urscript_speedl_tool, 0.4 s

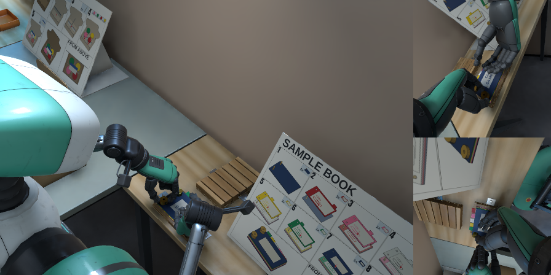R 2 936 776, -23 27 94, 7 96 -26, 17, tips 15 31 125, 21 63 125, 4 63 125, -12 63 121, -28 65 110. L -73 961 809, 1 100 1, -99 1 -11, 8, tips 15 -30 124, 16 -63 126, 7 -44 64, -10 -41 57, -22 -41 51. Base. Camera 1000, 3 68 74, 100 -4 0

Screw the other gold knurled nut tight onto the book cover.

speedl(in_tool([0.000, 0.000, 0.000, 0.00, 0.00, 0.00]), a=5) # right
rq_move(206) # right
set_thumb([0.000, 0.000, 0.000]) # right
set_index([0.000, 0.000, 0.000]) # right
set_middle([0.000, 0.000, 0.000]) # right
set_ring([0.000, 0.000, 0.000]) # right
set_little([0.000, 0.000, 0.000]) # right
speedl(in_tool([-0.004, -0.001, 0.001, 0.00, 0.00, -2.06]), a=5) # left
rq_move(222) # left
set_thumb([0.000, 0.002, 0.000]) # left
set_index([-0.001, -0.002, 0.000]) # left
set_middle([-0.001, 0.000, 0.014]) # left
set_ring([0.000, 0.001, 0.013]) # left
set_little([0.001, 0.001, 0.009]) # left
set_base([0.000, 0.000, 0.000])
